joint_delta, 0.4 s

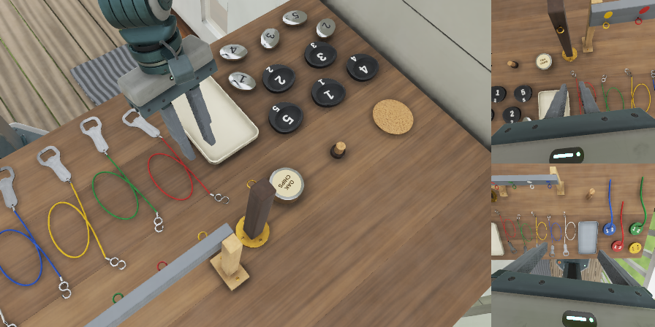R joints 115 6 -85 88 -65 98 -95, 517 74 1219, 0 0 -100, 0 -100 0, 128. L joints -12 100 7 121 79 -66 50, 507 534 1006, 35 10 -93, 22 -98 -2, 31. Torso joints 714. Camera 805 421 1594, -35 25 -90, 48 87 6

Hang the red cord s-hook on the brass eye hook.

R500500500501500499501500 L250561544476267699738500
